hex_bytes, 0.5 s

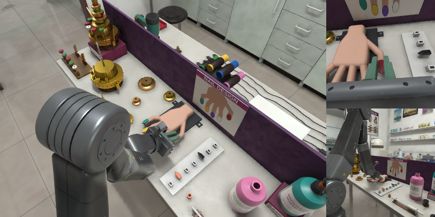R 29 732 409, 62 59 52, 63 1 -77, 12. Base. Camera 792, -2 80 60, 100 3 0

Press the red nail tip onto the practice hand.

78F80187C801808802FED800800800
